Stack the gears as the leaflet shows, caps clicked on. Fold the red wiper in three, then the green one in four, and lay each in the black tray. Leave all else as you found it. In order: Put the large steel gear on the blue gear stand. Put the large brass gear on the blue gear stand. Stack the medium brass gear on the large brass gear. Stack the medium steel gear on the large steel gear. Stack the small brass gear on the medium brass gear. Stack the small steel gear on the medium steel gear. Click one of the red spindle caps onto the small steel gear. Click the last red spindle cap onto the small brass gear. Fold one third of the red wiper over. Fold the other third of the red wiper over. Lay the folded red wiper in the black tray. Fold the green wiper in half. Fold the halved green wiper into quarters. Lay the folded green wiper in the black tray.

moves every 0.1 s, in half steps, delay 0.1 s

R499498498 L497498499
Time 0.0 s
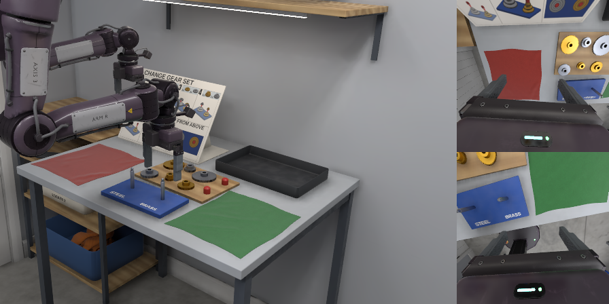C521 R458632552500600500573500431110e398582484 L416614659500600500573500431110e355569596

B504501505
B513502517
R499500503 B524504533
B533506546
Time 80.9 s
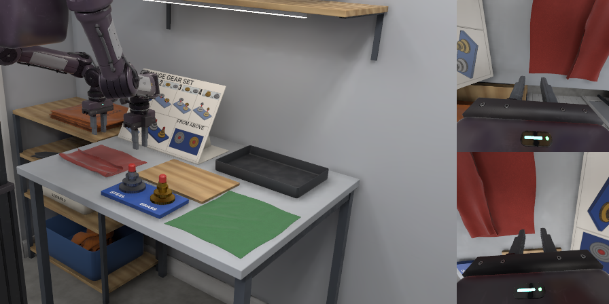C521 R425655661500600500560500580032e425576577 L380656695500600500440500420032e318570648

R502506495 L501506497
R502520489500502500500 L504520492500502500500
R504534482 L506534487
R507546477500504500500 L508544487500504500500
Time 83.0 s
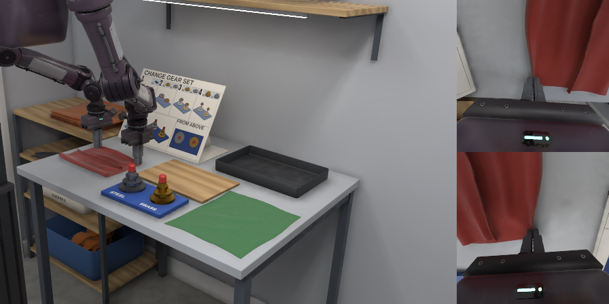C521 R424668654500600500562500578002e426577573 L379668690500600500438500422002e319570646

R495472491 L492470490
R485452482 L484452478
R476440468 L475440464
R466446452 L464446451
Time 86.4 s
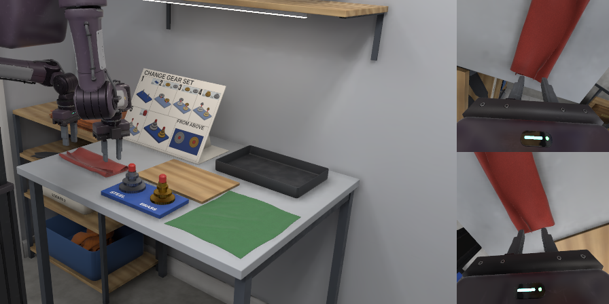C521 R406657632498600500589502546035e415582545 L361656667501600498474499403035e297579622

R500496500501554502500 L500498500498446501500
R499498496501552502500 L499496498498446501500
R501498497501552502500 L499496498497446499500
R501496497501554502500 L502498499497446499500
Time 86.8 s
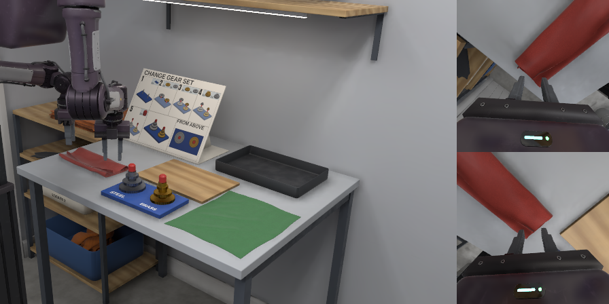C521 R406656632496600501599503512035e412582544 L361656668501600497511497401035e300581616

R502496499501554502500 L502498499498448501500
R502498499499554503500 L500496500498446501500
R501498497499554503500 L501496502500446500500
R501498497500552500500 L500498500500448500500
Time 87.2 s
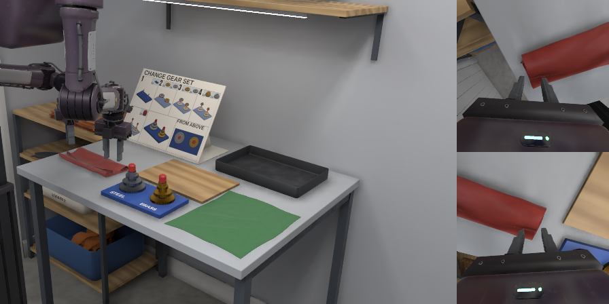C521 R407656632495600502595505470035e409582542 L361656668503600496550495414035e303582610

R502498499500544500500 L500498500498456501500
R499498498501534502500 L500496500498466501500
R499498498501518502500 L501498497500482500500
L499498498
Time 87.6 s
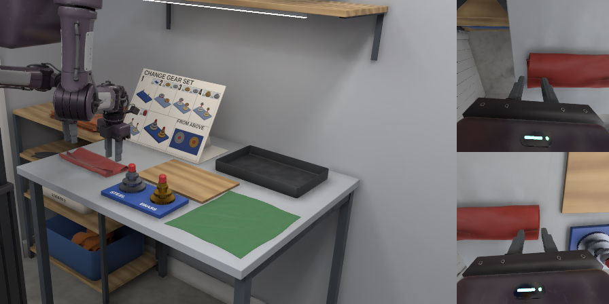C521 R407656632495600504578506438035e406582541 L361655668504600496578494437035e305582605

hold
hold
R502514499499500498500 L502514499
R503530501500502500500 L504530501
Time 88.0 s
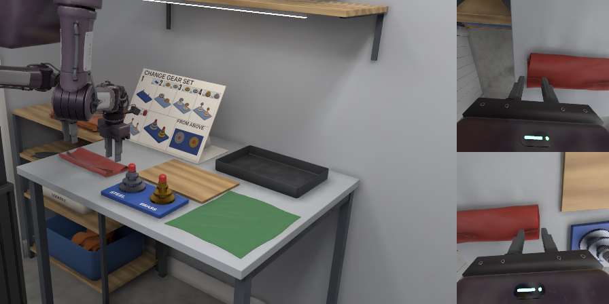C521 R407656632495600504578506438035e406582541 L361655668504600496578494438035e305582605

R504542501500502500500 L505542502500502500500
R503548501500502500500 L504548501
R503540501 L502540499502502499500
R502526499 L499528498
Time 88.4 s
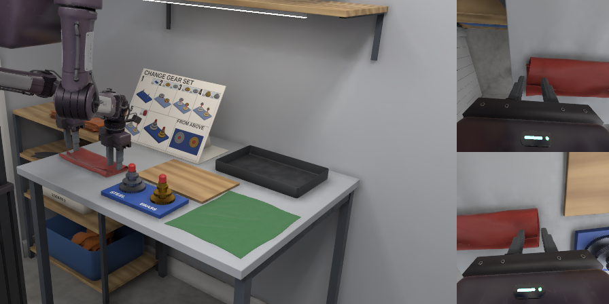C521 R408665633495600503577506437035e406582544 L362664669504600496577494437035e303582611

R501514496 L499512498
L499502498
hold
hold
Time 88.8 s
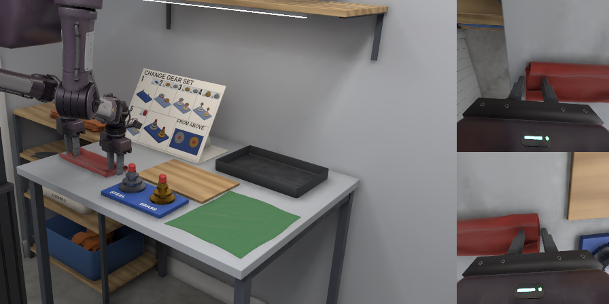C521 R408668633495600504577506437035e406582546 L362668669505600497577494436035e302581613

R494502502500500500465 L506500494500500500465
R488502508 L511500488
R484502510 L514500485
R484502510 L512500487
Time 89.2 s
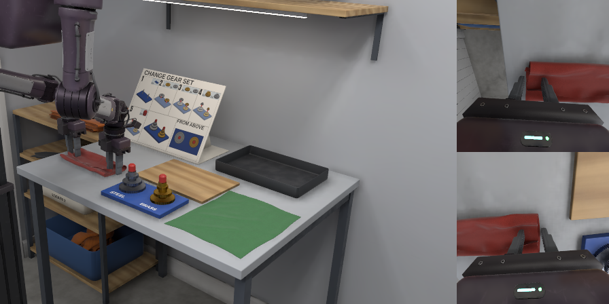C521 R407668634495600504577506436035e406582547 L364668668505600497577494436034e303581613

R487502506 L509502490
R492502503 L504502494
hold
R499502496
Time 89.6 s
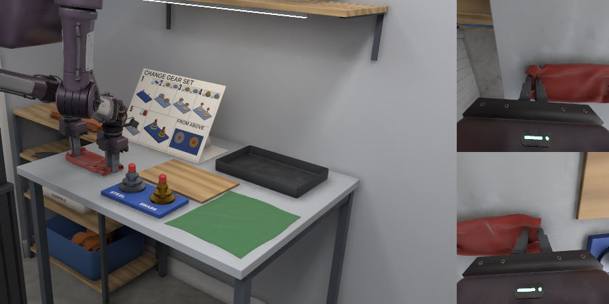C521 R405668636495600504577507437014e406582548 L365668667505600497577494436007e303581612

hold
hold
hold
hold
R501490496 L499490496
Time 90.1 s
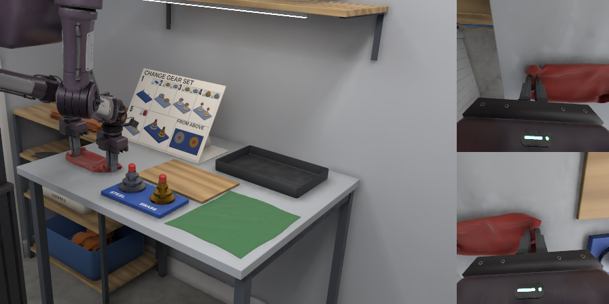C521 R405668636495600504577507437009e406582548 L366668667505600497577494436007e303582612

R501474496 L501476496
R508446497 L505452496
R518428496499496498500 L512434492500496500500
R544436493499490498500 L531436481501490502500
